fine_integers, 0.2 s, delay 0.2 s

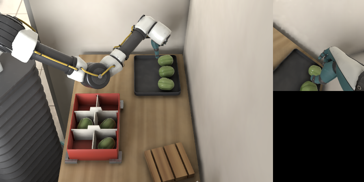R 545 -465 114, 10 -3 -99, 85 52 7, 40, tips 15 9 124, 15 84 125, 6 43 74, -10 40 66, -21 39 60. Base. Camera -517 -970 1140, 58 33 -74, 50 -87 0
54456,-46508,11396,14968,26431,340,3981,1474,896,12440,1475,8432,12549,639,4322,7379,-1002,4017,6604,-2136,3879,5973,0,0,0

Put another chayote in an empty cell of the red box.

58066,-49192,11138,17584,24585,51,3975,1471,902,12440,1470,8449,12549,640,4323,7389,-1005,4021,6620,-2065,3886,5918,2,1,1
